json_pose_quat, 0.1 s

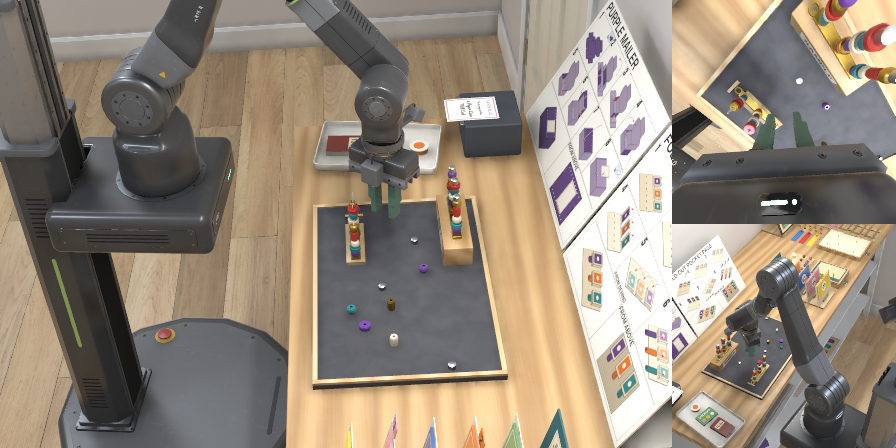R 480 -111 104, -1 1 -100, 86 -50 -1, 25. Camera 597 -1517 1244, -11 76 -64, 99 9 -6
{"arm": {"position": [0.480, -0.111, 0.104], "rotation": [0.004, -0.867, -0.499, 0.001], "gripper": 0.025}}

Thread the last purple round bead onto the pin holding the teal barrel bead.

{"arm": {"position": [0.514, -0.142, 0.090], "rotation": [0.002, -0.867, -0.499, 0.000]}}
